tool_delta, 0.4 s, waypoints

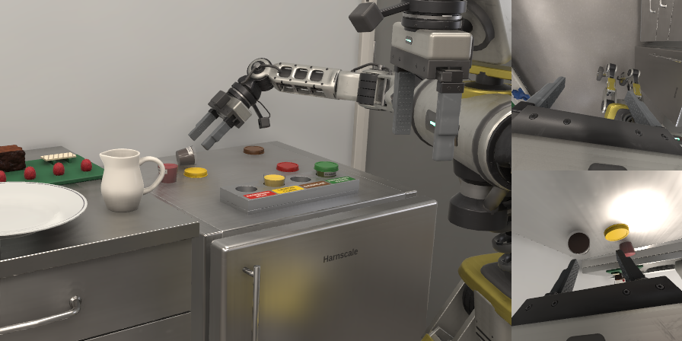R -112 447 1827, -66 69 -29, 44 5 -89, 68. L 192 207 892, 0 100 0, -19 0 98, 110. Base. Camera 516, 1 27 96, 100 -3 0

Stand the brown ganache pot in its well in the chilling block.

R498469504505488511500 L500500500 B500500500
